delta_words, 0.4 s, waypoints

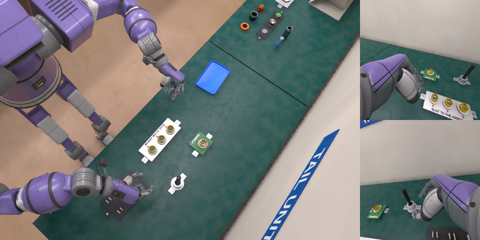R -76 972 152, 53 70 48, 68 -1 -74, 25, tips 15 19 124, 15 74 126, 7 43 74, -10 41 66. L 16 954 481, -7 79 -61, -99 0 11, 0, tips 21 -44 81, 18 -47 124, 6 -43 75, -10 -40 66. Base. Camera 1128, 4 93 37, 100 -5 0

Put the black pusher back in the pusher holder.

R left 34 up 10 away 4 cw 1 tipleft 1i500500500m500500500r500500500 L right 0 tipaway 0t500500500i500499500m500501500r500500500 B500500500
